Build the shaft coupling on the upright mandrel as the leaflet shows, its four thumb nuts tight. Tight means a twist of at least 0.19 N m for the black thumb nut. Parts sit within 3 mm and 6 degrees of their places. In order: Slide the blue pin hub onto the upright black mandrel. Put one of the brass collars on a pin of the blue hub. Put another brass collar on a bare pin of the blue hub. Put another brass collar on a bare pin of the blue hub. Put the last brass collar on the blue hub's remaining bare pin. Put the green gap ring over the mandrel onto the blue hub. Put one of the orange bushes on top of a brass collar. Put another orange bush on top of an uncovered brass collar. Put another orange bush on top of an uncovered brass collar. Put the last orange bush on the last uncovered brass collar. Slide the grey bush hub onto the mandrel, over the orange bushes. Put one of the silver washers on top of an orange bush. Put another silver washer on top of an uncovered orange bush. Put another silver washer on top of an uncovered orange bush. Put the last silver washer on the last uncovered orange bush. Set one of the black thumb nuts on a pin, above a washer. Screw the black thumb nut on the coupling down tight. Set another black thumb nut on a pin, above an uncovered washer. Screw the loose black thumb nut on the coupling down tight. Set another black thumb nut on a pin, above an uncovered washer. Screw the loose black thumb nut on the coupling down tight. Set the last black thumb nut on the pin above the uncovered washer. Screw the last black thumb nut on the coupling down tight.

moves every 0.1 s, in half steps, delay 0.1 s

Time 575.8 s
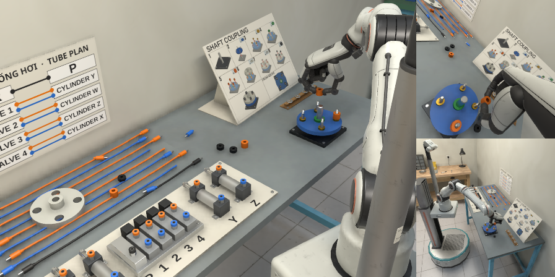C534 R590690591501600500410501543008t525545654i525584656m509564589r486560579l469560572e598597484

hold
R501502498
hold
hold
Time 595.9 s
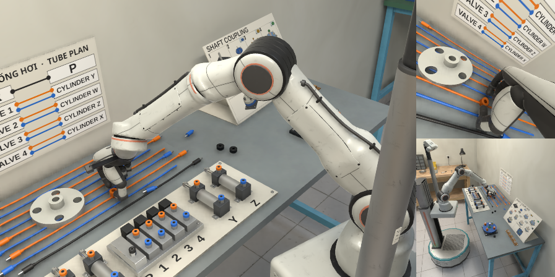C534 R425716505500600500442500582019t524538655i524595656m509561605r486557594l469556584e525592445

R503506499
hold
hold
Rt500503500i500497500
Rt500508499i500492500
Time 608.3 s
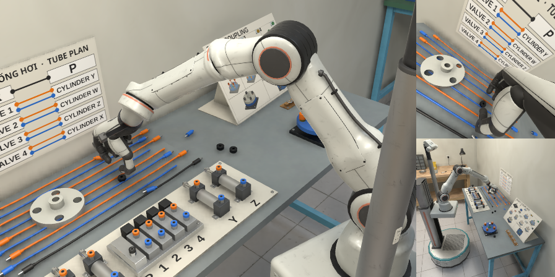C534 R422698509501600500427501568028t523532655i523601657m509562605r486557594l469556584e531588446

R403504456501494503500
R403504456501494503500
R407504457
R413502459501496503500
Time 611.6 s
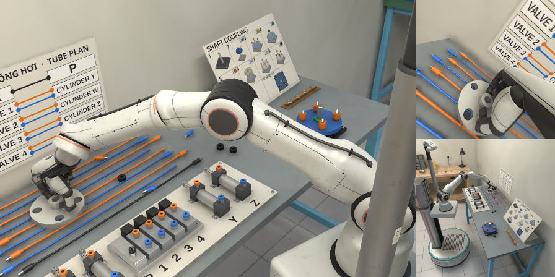C534 R387713492500600500423500564023t524536655i524599657m509562605r486557594l469556584e508613443

Rt500499500i501495500
Ri501495500
Ri500495500
Rt500501500i500499500
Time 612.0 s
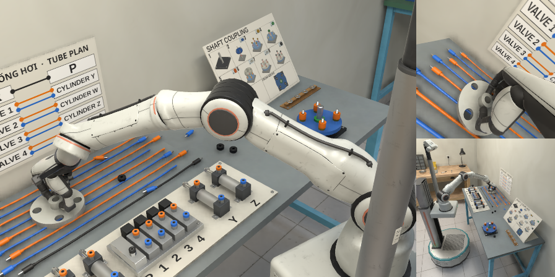C534 R387713492500600500423500564021t524535655i524593657m509562605r486557594l469556584e508613443

Rt501508498i501494497m500500498r500500498l501500499
Rt501516495i502487494m500499495r500500496l501501496
Rt502521493i503481491r500500496
Rt502519493m500500495r500500496l501501496
Rt502520493i504481492m500500495r500500496l501501497
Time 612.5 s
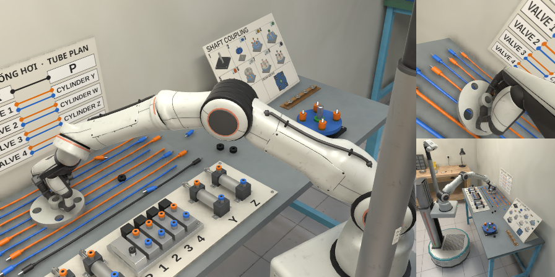C534 R387713492500600500423500564017t524538654i524592656m509561601r486557590l470557581e508613443

Rr500500496l501501497
Rm500500496r500501496l500501497
Rm500500496r500501496l500500497
R503496499i502481491m500500496r500501496l500501497
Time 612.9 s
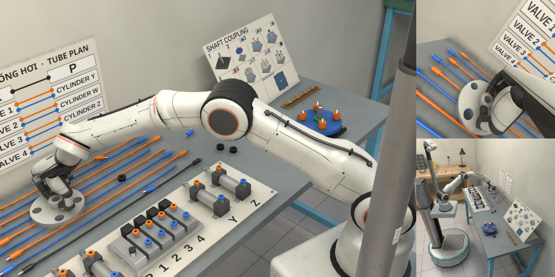C534 R387713492500600500423500564017t524538655i526592656m509561596r486557586l470558577e508613443

R503486499m500500496r499501496l500501497
R504472500
R509448503m500502498r499502498l500501498
R518426509500502500500
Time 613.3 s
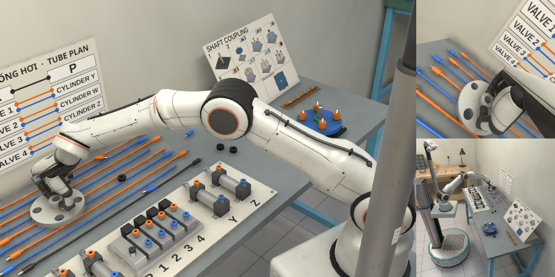C534 R387712492500600500423500564017t524539655i524592657m509562591r486558581l469559574e509612443

R544418519500504500500
R571424528500504500500m500501499r500502499
R590444538500504500500
R600464541498506499500
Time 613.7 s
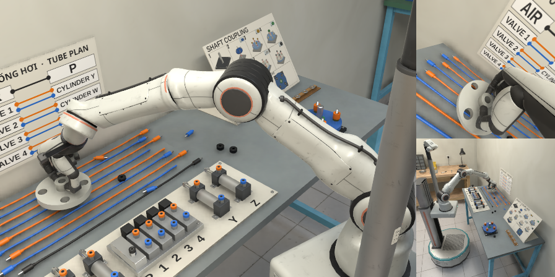C534 R396697496499600500425499566018t524539655i524592657m509564590r486560580l469560572e517600443

R602480542498506499500
R605482545501506498500
R603486545499506497500
R604486543499506497500
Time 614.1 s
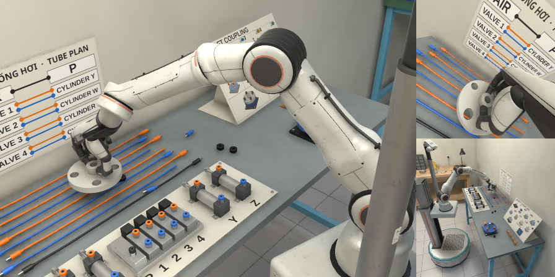C534 R418693505499600500427499569018t524539655i524592657m509564589r486561580l469560572e531587443

R604486543499506497500
R604486543501506498500
R601486544501506498500
R603486545499506497500
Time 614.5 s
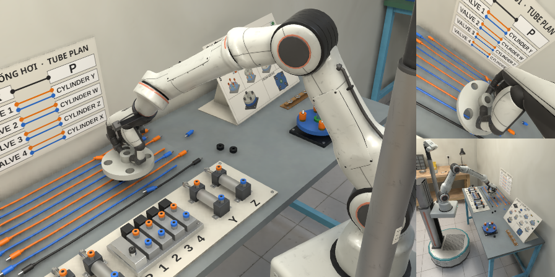C534 R440691514499600500430499572018t524539655i524592657m509564589r486561580l469560572e544579443

R601486544499506497500
R602486542501508498500
R604486543501508498500
R605486545501506498500
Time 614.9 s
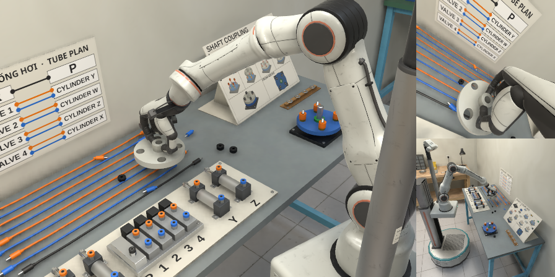C534 R465689525499600500435499576018t524539655i524592657m509564589r486561580l469560572e558573442

R603486545498506499500
R602486542498506499500
R601486544501506498500
R601486544501508498500
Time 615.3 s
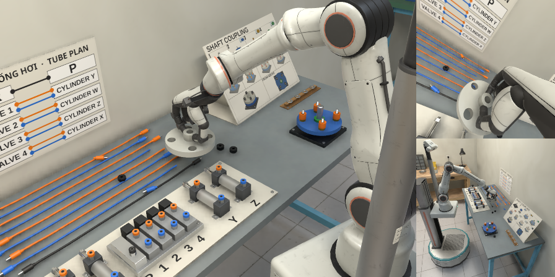C534 R488688535499600500438499579018t524539655i524592657m509564589r486561580l469560572e567570440

R603486545501508498500
R604486543501506498500
R604488543499506497500
R603488545499508497500
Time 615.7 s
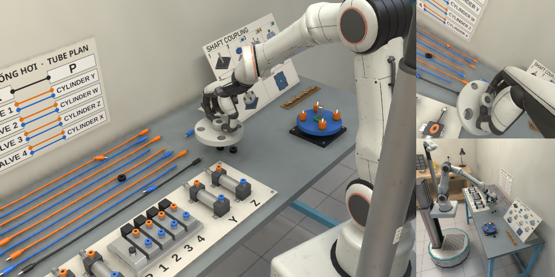C534 R510686544499600500443499582018t524539655i524592657m509564589r486561580l469560572e573569440

R603486545501508498500
R604486543501506498500
R604486543501506498500
R601488544501506498500
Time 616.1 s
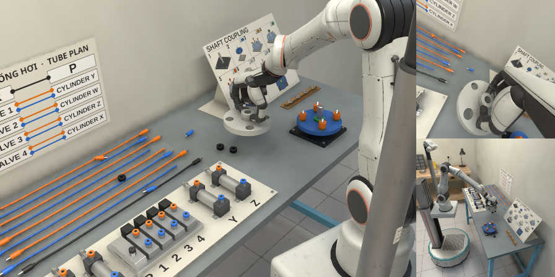C534 R532684554499600500447500585018t524539655i524592657m509564589r486561580l469560572e577569442

R601488544501506498500
R602488542501506498500
R602486542501506498500
R602486542501506498500
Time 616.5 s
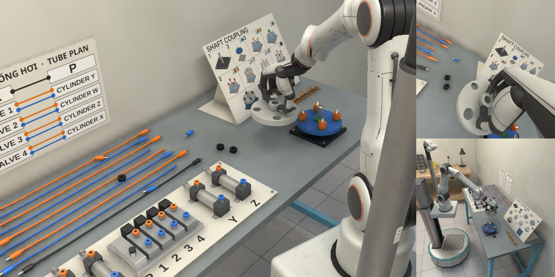C534 R555683564500600500451500587018t524539655i524592657m509564589r486561580l469560572e582570447

R600488541500506500500
R600488541500504500500
R597494538501504498500
R589500535501504498500
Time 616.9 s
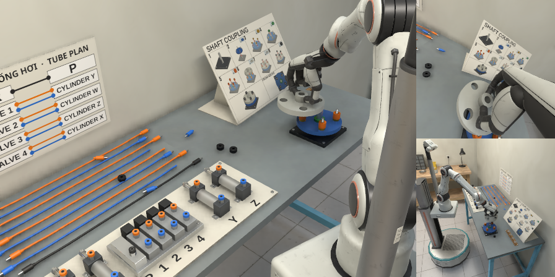C534 R577681573499600500454500589018t524539655i524592657m509564589r486561580l469560572e588574454

R565510526
R539514515
R514508503
hold
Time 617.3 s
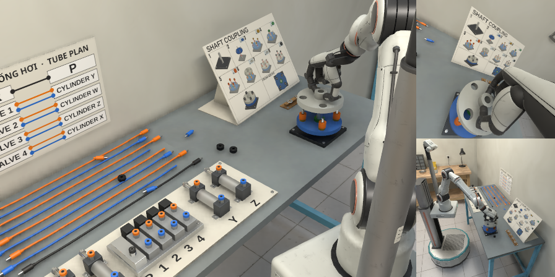C534 R590685578499600499455500589018t524539655i524592657m509564589r486561580l469560572e591577460

hold
hold
hold
hold
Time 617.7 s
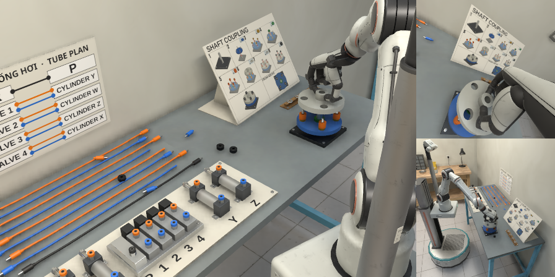C534 R590685578500600500455500589018t524539655i524592657m509564589r486561580l469560572e591576460

hold
R498494495
hold
hold
R499492497
